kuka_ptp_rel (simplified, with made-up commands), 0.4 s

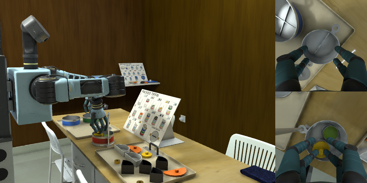R joints 93 14 -105 103 -100 71 -28, 413 35 78, 15 8 -99, 49 -87 1, 27, tips 19 -22 131, 19 21 131, -19 13 132, -19 -14 132. L joints 95 59 -109 64 -81 78 37, 537 464 93, 0 0 -100, 84 55 0, 66, tips 18 41 131, 19 -40 131, -19 -41 131, -19 41 131. Torso joints 629. Base. Camera -167 -1255 524, 54 83 -16, 84 -54 1

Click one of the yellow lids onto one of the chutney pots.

R: PTP_REL {A1 -0.49, A2 0.53, A3 -0.51, A4 0.86, A5 -1.50, A6 -1.23, A7 0.86}
R: GRIP(27.1)
L: GRIP(65.7)
